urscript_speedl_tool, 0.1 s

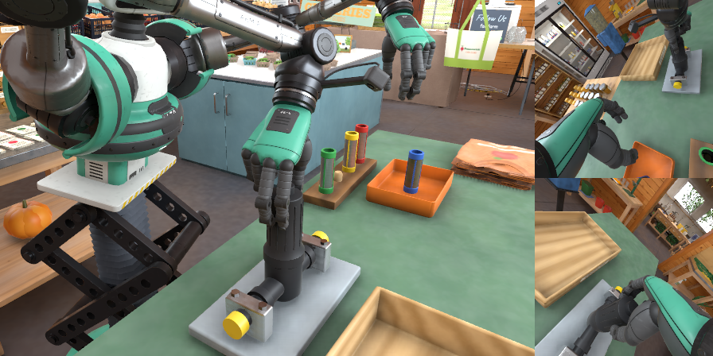R 26 272 492, 0 100 1, -42 1 -91, 47, tips 15 14 125, 24 76 126, 6 77 125, -10 43 56, -22 42 51. L 250 172 790, 0 100 -1, -24 1 97, 56, tips 15 -11 124, 23 -82 126, 6 -82 126, -10 -40 66, -21 -39 59. Base. Camera 441, 0 42 91, 100 0 0

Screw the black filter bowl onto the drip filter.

speedl(in_tool([0.000, 0.000, 0.000, -0.01, -0.02, -2.10]), a=5) # right
rq_move(108) # right
set_thumb([0.000, 0.000, 0.000]) # right
set_index([0.000, 0.000, 0.000]) # right
set_middle([0.000, 0.000, 0.000]) # right
set_ring([0.000, -0.003, 0.019]) # right
set_little([0.005, -0.006, 0.018]) # right
speedl(in_tool([0.000, 0.000, 0.000, 0.00, 0.00, 0.00]), a=5) # left
rq_move(106) # left
set_thumb([0.000, 0.000, 0.000]) # left
set_index([0.000, 0.000, 0.000]) # left
set_middle([0.000, 0.000, 0.000]) # left
set_ring([0.000, 0.000, 0.000]) # left
set_little([0.000, 0.000, 0.000]) # left
set_base([0.000, 0.000, 0.00])
